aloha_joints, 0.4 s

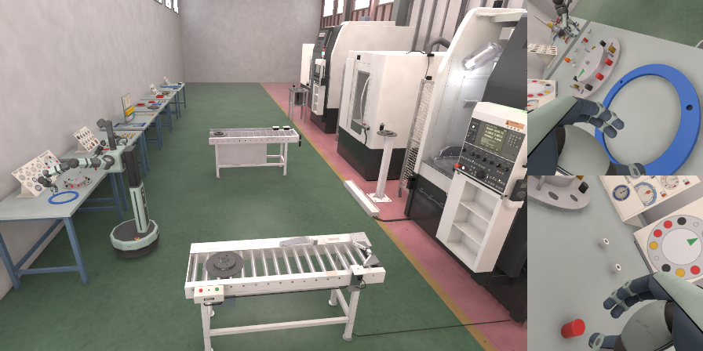R joints 140 88 38 103 51 -7 -97, 455 -416 933, 0 1 -100, 91 42 0, 28, tips 12 19 104, 20 59 105, 5 59 105, -9 34 55. L joints 123 46 19 61 26 -75 -138, 503 405 968, -1 -1 -100, 0 100 0, 41, tips 13 -12 104, 20 -66 105, 5 -67 105, -8 -34 56. Torso joints 739. Base. Camera -1120 3157 2307, -12 -91 -41, -99 12 1
[2.144, 0.802, 0.329, 1.071, 0.455, -1.312, -2.415, 0.51, 0.013, -0.012, 0.104, 0.020, -0.066, 0.105, 0.005, -0.067, 0.105, -0.008, -0.034, 0.056, 2.441, 1.539, 0.661, 1.805, 0.881, -0.123, -1.700, 0.34, 0.012, 0.019, 0.104, 0.020, 0.059, 0.105, 0.005, 0.059, 0.105, -0.009, 0.034, 0.055, 0.739, 0.000, 0.000, 0.000]

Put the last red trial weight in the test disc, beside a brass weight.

[2.144, 0.802, 0.329, 1.070, 0.455, -1.312, -2.414, 0.52, 0.013, -0.012, 0.104, 0.020, -0.066, 0.105, 0.005, -0.066, 0.105, -0.008, -0.034, 0.055, 2.380, 1.528, 0.612, 1.801, 0.774, -0.107, -1.709, 0.39, 0.012, 0.017, 0.104, 0.020, 0.061, 0.105, 0.005, 0.061, 0.105, -0.009, 0.034, 0.054, 0.739, 0.000, 0.000, 0.000]
